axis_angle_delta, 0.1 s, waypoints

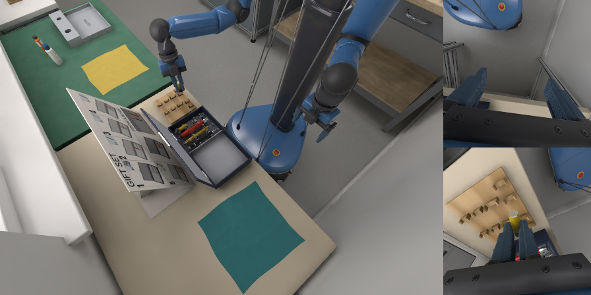R 476 -197 78, 7 28 -96, -95 32 3, 13. L 265 286 141, 0 0 -100, 0 100 0, 94. Base. Camera 715 410 754, -26 -37 -89, -78 63 -3

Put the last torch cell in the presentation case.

right position: 0.5 3.9 0.3; rotation: -0.11 0.01 -0.99 21.2; gripper: 0.0
left position: 0.0 0.0 0.0
base: 0.0 0.0 0.0
